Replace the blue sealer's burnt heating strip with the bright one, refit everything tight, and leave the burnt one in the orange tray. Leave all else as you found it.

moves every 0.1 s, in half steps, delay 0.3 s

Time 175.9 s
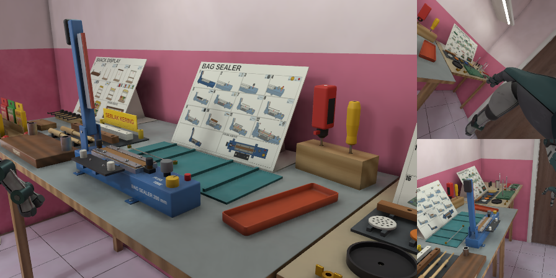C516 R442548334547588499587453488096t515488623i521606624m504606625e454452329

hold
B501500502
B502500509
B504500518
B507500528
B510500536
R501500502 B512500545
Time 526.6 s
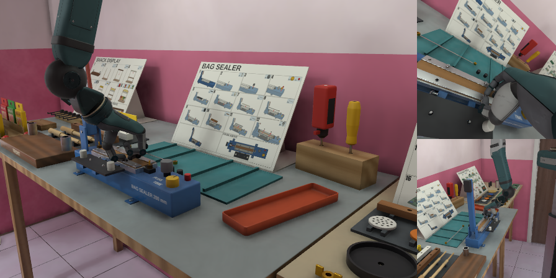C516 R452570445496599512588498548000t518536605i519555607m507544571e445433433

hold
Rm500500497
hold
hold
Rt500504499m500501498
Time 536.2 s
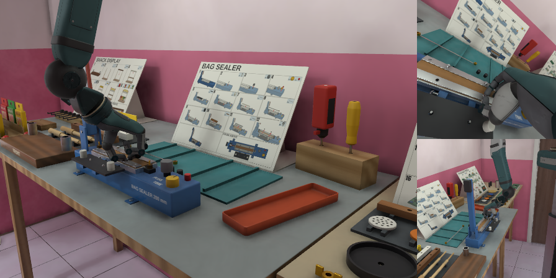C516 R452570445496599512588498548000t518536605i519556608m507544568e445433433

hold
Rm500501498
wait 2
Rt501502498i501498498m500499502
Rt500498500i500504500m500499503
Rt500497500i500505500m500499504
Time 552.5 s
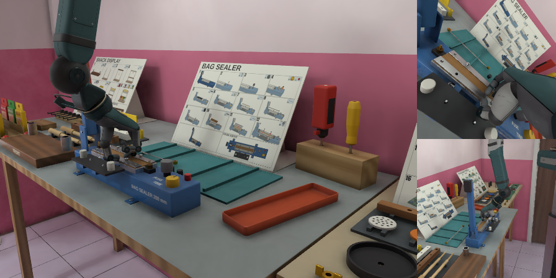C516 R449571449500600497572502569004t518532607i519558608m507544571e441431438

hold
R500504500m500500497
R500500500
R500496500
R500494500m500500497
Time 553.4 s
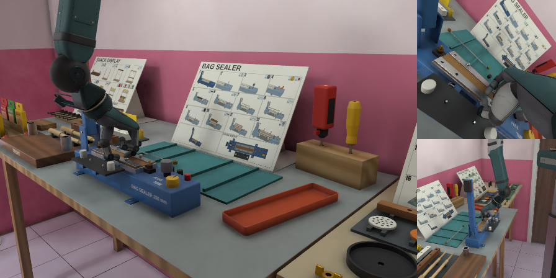C516 R449571449499600496572503569004t517532607i518559609m507544564e441429438

hold
hold
hold
R503500501
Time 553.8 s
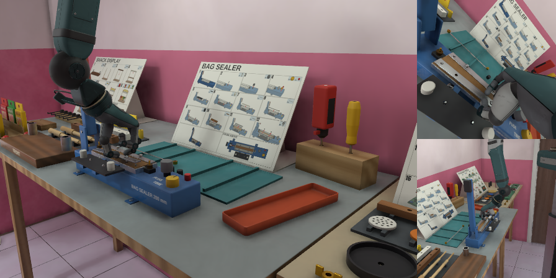C516 R449569449499600496572503569004t517532607i518559609m507545563e440428438

R506500504i502492496
Rt501504497
hold
R500500500t500503497
Ri500493496
hold
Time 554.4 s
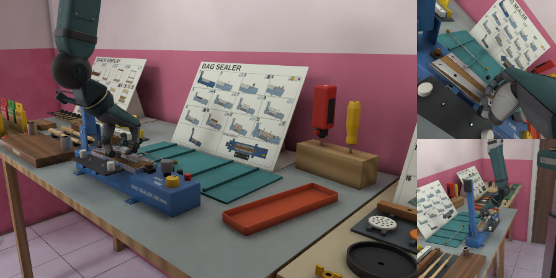C516 R449569450499600496572503569004t518532607i519558609m507545563e441428437

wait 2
R500502500
hold
R500504500
hold
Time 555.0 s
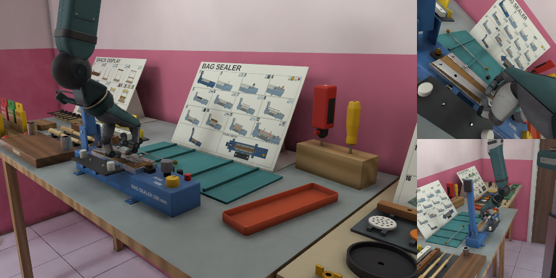C516 R449569450499600496572503569004t517532607i518559609m507545563e441428438

R502502499
hold
Ri501493497
hold
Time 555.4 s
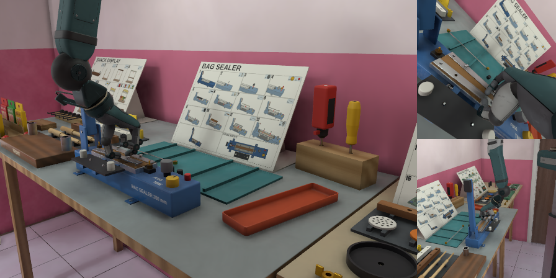C516 R449570450499600496572503569004t517532607i518559609m507545563e441429438

hold
R500500500t501501499i501496498
Rt500499500i500500499
Rt500497500i500502499
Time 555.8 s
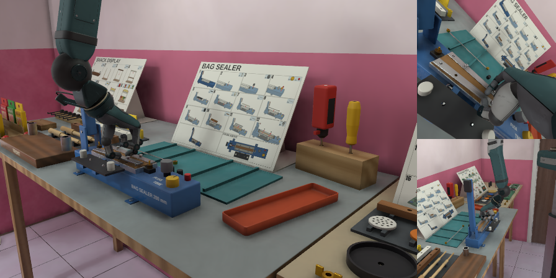C516 R449570450500600496572503569004t517532607i518559609m507545563e441429438

Rt500495500i500505500
Rt500495500i499508500m500499503
Rt500498500m500499506
hold
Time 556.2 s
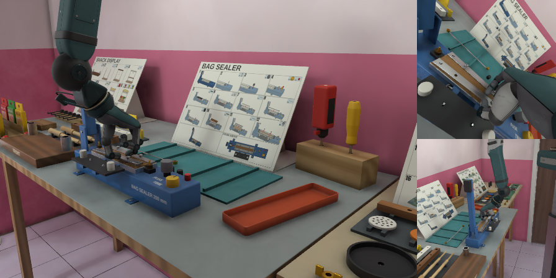C516 R449570450499600496572503569006t517531607i518559608m507545563e441429438

Ri500501499m499500506
Rm499500506
hold
Rm500500503
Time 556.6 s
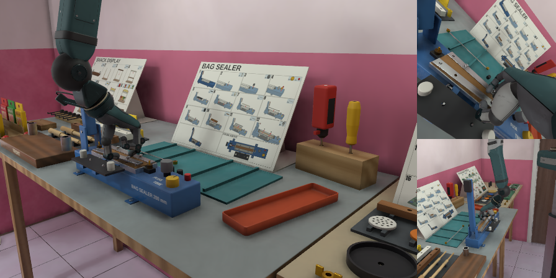C516 R449570450499600496572503569012t517527607i517566608m507544568e441429438

hold
hold
R491496509
R482492517503498501500
R473492526504496503500
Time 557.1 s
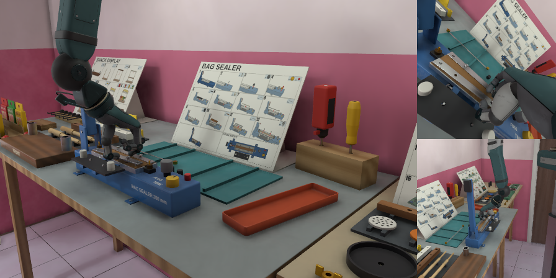C516 R449570450499600496572503569012t517528607i517567608m506543574e441429438

R465496530504494503500
R463500533504494505500
R463500533504496505500
R468500531504496505500
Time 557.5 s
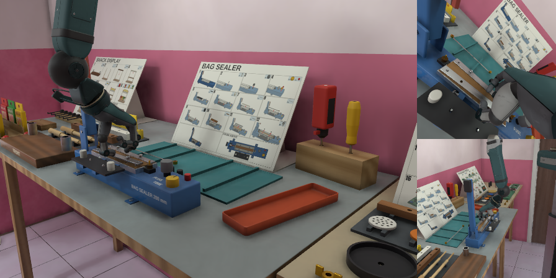C516 R445569454498600498571503571012t517528607i517567608m506543574e438428440

R472500524
R483506515502498504500
R492510506
R498510501
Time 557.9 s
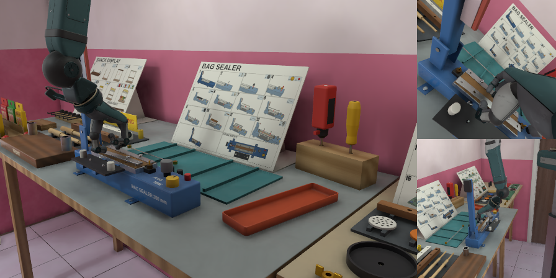C516 R438569461495600501568503573012t517528607i517567608m506543574e432428446

R500508500
R500506500
hold
R500500500
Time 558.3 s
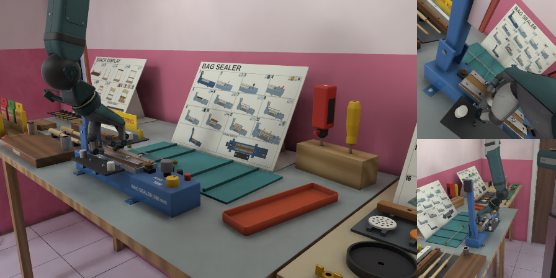C516 R437571461494600501568503573012t517528607i517567608m506543574e431430447

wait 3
Rt500505499i500495500
hold
hold
Ri501495500
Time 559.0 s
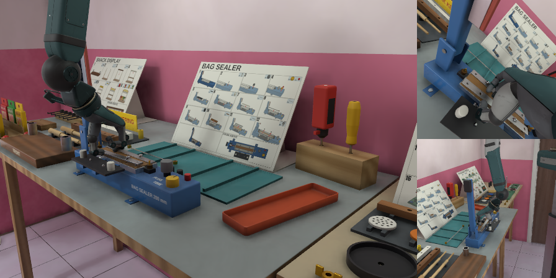C516 R437571461494600501568503573012t517528607i518566608m506543574e431430447

Rt500499500i500495500
Rt500496500
Rt500498500i500499500
Rt501502500i501498499m500500499
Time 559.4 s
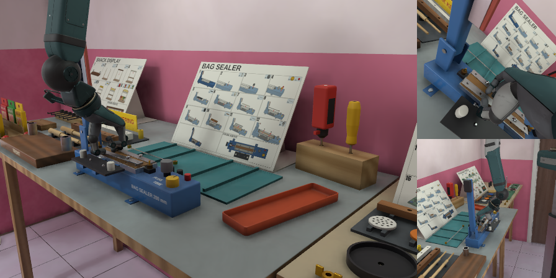C516 R437571461494600501568503573005t517532606i518562608m506543574e431430447

Rt501506499i501496498m500500497
hold
Rt500505498m500500497
Ri500495498m500500497
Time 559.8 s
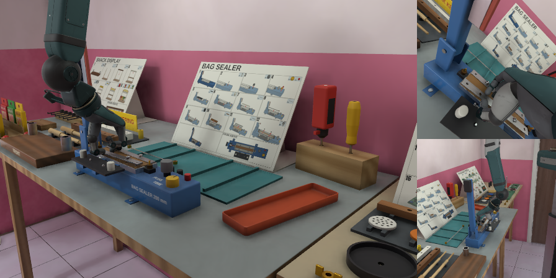C516 R437571461494600501568503573005t517530606i518558608m506543574e431430447

Rm500500497
Rm500500497
hold
Rm500500497
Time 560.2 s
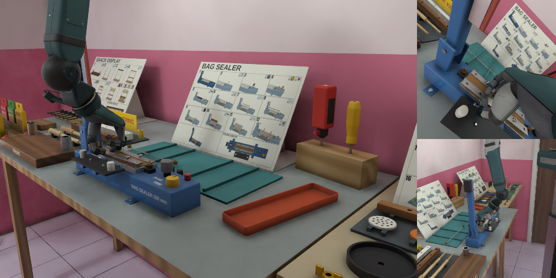C516 R437571461494600501568503573004t518532607i518559608m506544570e431430447

hold
hold
R500498500m500501498
R500496500
R500494500
